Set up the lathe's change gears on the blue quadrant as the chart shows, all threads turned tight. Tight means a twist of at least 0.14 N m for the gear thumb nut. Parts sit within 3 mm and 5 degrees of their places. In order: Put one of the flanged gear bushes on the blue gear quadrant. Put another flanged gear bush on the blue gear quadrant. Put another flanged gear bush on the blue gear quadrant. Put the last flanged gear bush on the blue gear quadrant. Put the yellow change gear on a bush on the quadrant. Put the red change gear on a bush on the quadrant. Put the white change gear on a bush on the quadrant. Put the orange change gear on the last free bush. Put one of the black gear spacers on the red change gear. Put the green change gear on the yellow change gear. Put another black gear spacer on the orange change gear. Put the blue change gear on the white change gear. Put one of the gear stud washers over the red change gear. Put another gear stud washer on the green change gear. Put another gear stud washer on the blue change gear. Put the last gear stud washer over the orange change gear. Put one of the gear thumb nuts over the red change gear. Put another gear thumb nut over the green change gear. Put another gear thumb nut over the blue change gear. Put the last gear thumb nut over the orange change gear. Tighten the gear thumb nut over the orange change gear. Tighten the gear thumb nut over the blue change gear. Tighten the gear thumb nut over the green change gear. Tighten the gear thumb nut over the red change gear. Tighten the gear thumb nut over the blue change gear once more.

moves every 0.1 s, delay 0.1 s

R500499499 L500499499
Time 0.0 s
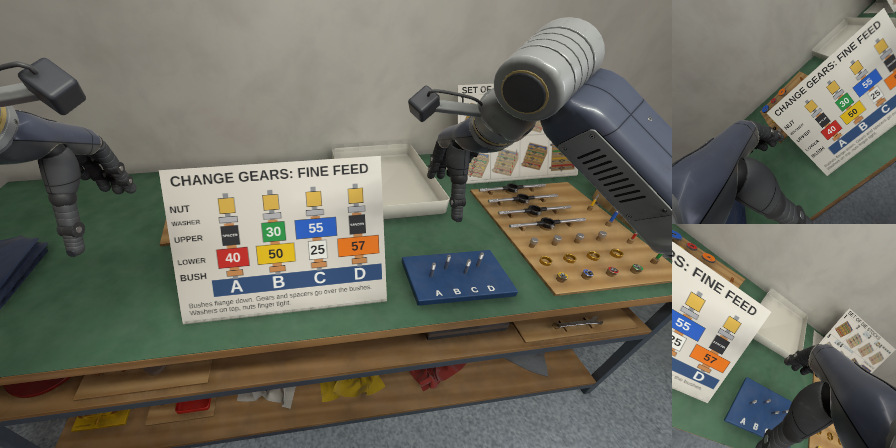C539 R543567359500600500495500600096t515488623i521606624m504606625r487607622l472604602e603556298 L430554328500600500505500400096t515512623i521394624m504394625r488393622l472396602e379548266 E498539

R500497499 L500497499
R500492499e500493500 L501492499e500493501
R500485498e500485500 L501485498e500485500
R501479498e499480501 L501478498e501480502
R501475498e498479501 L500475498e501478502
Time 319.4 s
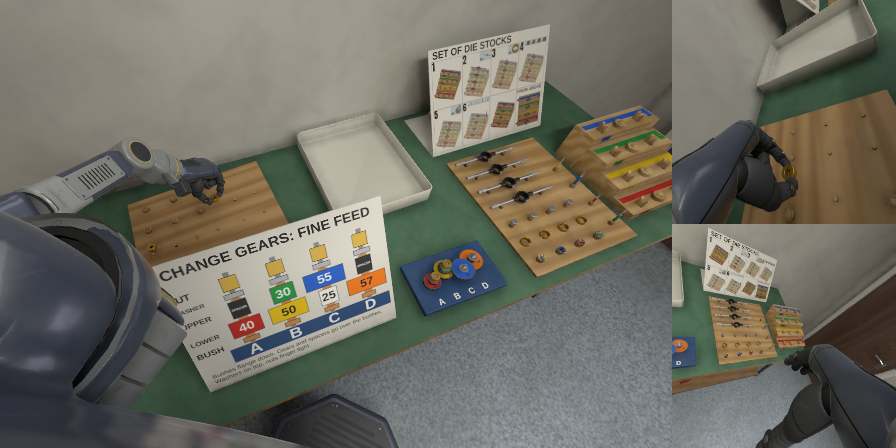C555 R632566286500600500540500592096t515488623i521606624m504606625r487607622l472604602e625569206 L426655384500600500439500421007t515469624i515440626m507456566r490459558l479460553e392573296 E524556

L550481502500507499500i502512496m500499498r500499498
L551483501500507500500m500499498l500499499
L552483501500506500500e514482527
L552484501500505499500e516481527
L552485500501505500500
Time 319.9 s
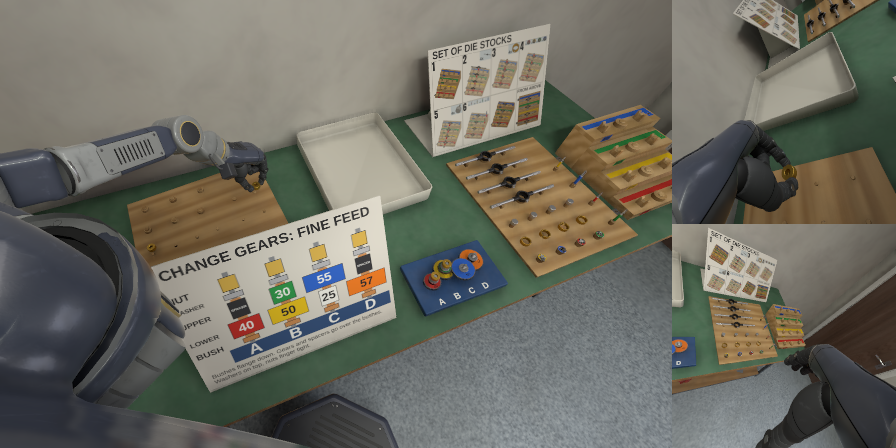C555 R632566286500600500540500592096t515488623i521606624m504606625r487607622l472604602e625568206 L454645385500600500429500430007t515469624i515440626m507455563r490458556l478458551e396563308 E524556

L552486499501505500500
L552486498500504500500
L552486497500503500500e529483528
L552487497500503499500e531483527
L553488496
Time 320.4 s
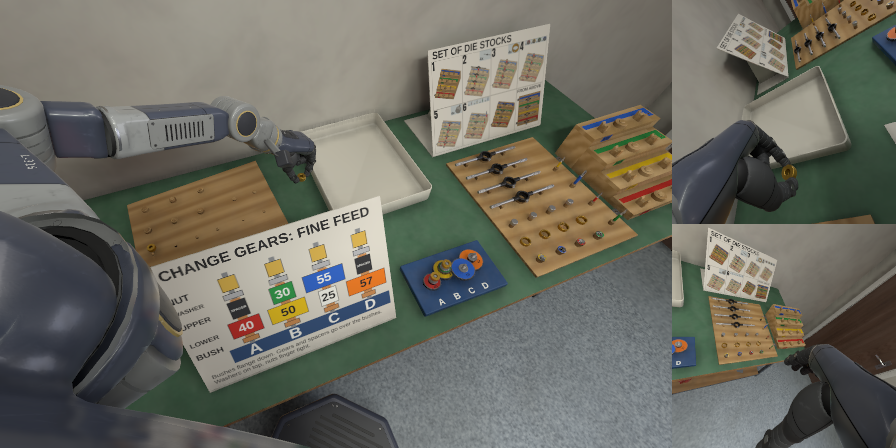C555 R632566286500600500540500592096t515488623i521606624m504606625r487607622l472604602e624569205 L482637385500600500424499435007t515469624i515440626m507455563r490458556l478458551e408553323 E524556

L553490494500502500500
L553491493e539487521
L552492492e542487519
L552493490501499500500e544487516
L552495487501498500500e545490513
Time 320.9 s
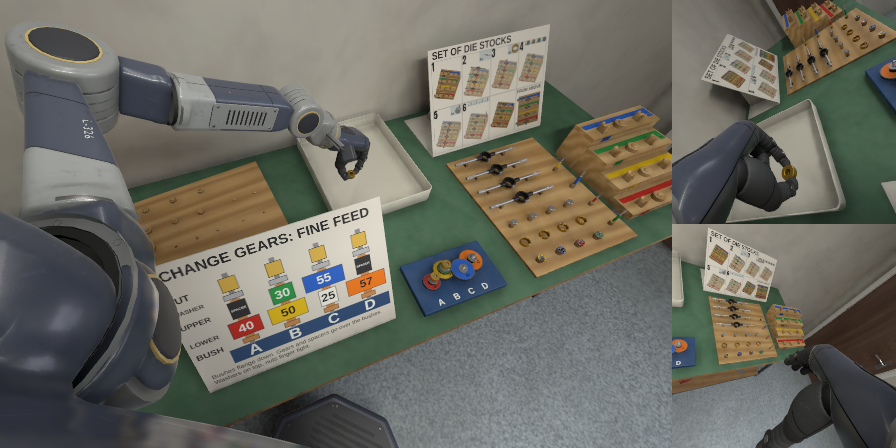C555 R632566285500600500540500592096t515488623i521606624m504606625r487607622l472604602e624569205 L512632382500600499422500438007t515469624i515440626m507455563r490458556l478458551e429546335 E524556

L551497484500497499500e544494510
L550500482500496499500e546500508
L548503479501495500500e545502505
L546506475500494500500e546507503
L544510472500493500500e545510500
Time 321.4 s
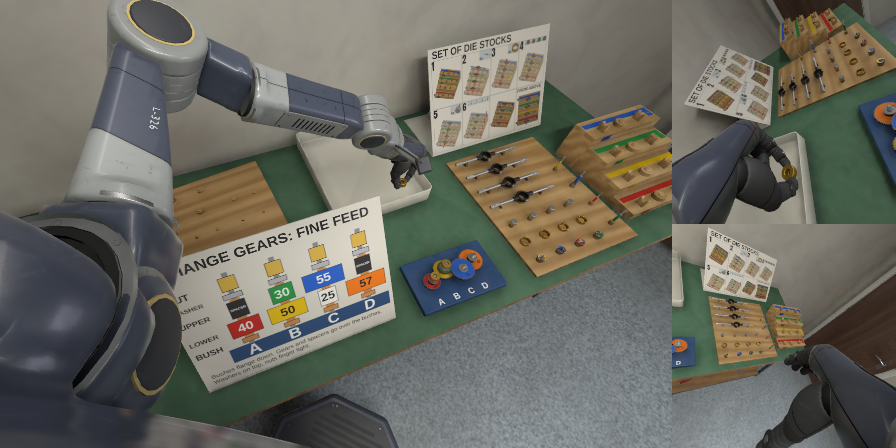C555 R632566285500600500540500592096t515488623i521606624m504606625r487607622l472604602e624568205 L540632374500600500425500433007t515469624i515440626m507455563r490458556l478458551e453543340 E524556

L541513469500492499500e545512497
L537517466501492499500
L533520464501492500500
Re500499501 L530523462500493500500e540522489
L526524462500494499500e538521487
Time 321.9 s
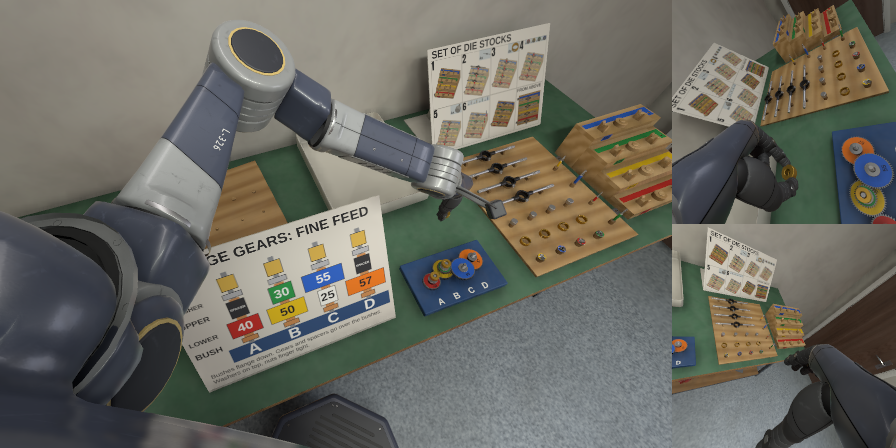C555 R632566285500600500540500592096t515488623i521606624m504606625r487607622l472604602e624568205 L562640357500600500435500424007t515469624i515440626m507455563r490458556l478458551e476550338 E524556

L521523466500495499500e533519486
L516519472500497500500e526517487
L510513481500498500500
L506509487
L503504493
